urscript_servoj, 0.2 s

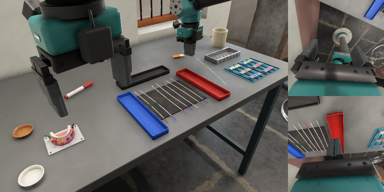R joints -5 56 55 -20 77 18, 786 -261 120, -8 1 -100, -11 -99 0, 1. L joints -12 17 100 -21 69 20, 560 280 294, 0 0 -100, 0 -100 0, 94. Camera 323 381 445, 63 -53 -57, -66 -75 -4
servoj([-0.0867, 0.9713, 0.9648, -0.3422, 1.3371, 0.3156]) # right
rq_move(252) # right
servoj([-0.2041, 0.2986, 1.7390, -0.3682, 1.2001, 0.3554]) # left
rq_move(0) # left

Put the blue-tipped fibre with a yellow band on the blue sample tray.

servoj([-0.0873, 0.9683, 0.9651, -0.3413, 1.3410, 0.3150]) # right
rq_move(247) # right
